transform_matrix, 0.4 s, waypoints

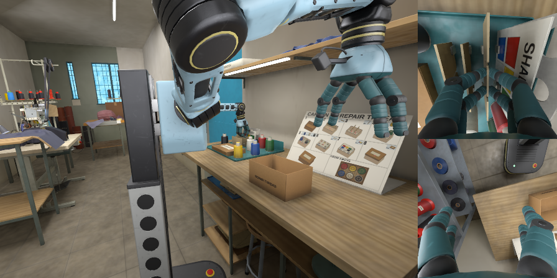R 335 -440 296, 0 0 -100, 0 100 0, 112, tips 19 -66 131, 19 66 131, -19 66 131, -19 -66 131. L 523 585 72, 17 4 -98, 96 23 18, 0, tips 19 6 130, 19 -7 131, -19 -7 130, -19 6 130. Base. Camera -2 -739 354, 19 96 -20, 98 -20 -5
right matrix: -1.000 -0.001 -0.002 0.335 -0.001 1.000 0.000 -0.440 0.002 0.000 -1.000 0.296; gripper: 0.112; thumb: 0.019 -0.066 0.131; index: 0.019 0.066 0.131; middle: -0.019 0.066 0.131; ring: -0.019 -0.066 0.131
left matrix: -0.236 0.956 0.173 0.523 0.972 0.232 0.043 0.585 0.001 0.178 -0.984 0.072; gripper: 0.000; thumb: 0.019 0.006 0.130; index: 0.019 -0.007 0.131; middle: -0.019 -0.007 0.130; ring: -0.019 0.006 0.130
base: 0.000 0.000 0.000

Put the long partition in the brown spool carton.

right matrix: -1.000 -0.001 -0.003 0.335 -0.001 1.000 0.000 -0.440 0.003 0.000 -1.000 0.296
left matrix: -0.214 0.976 0.036 0.509 0.977 0.214 0.008 0.548 0.000 0.037 -0.999 0.164; thumb: 0.019 -0.009 0.122; index: 0.019 0.016 0.117; middle: -0.019 0.016 0.117; ring: -0.019 -0.015 0.117
